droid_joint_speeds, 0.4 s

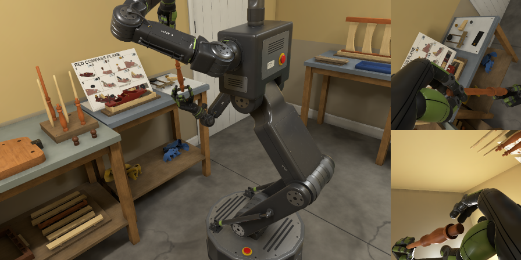R joints 44 9 -109 65 -109 -91 -39, 401 46 936, -5 16 99, 82 58 -5, 45, tips 15 17 124, 24 76 125, 6 77 125, -10 40 66, -22 39 60. L joints 126 44 -81 115 105 -83 35, 378 102 1211, 1 10 -100, -77 64 5, 0, tips 15 -51 120, 25 -49 123, 4 -50 124, -10 -43 56, -22 -42 51. Torso joints 410. Base. Camera -587 1014 1443, 61 -64 -48, -75 -66 -7

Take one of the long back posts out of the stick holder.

[0.03, 0.03, 0.01, 0.09, 0.01, 0.04, -0.04, 0.53, 0.000, 0.000, 0.000, 0.000, 0.000, 0.000, 0.000, 0.000, 0.000, 0.000, 0.000, 0.000, 0.000, 0.000, 0.000, 0.00, 0.00, 0.00, 0.00, 0.00, 0.00, 0.00, 1.00, 0.000, 0.000, 0.000, 0.000, 0.000, 0.000, 0.000, 0.000, 0.000, 0.000, 0.000, 0.000, 0.000, 0.000, 0.000, 0.000, 0.000, 0.000, 0.000]
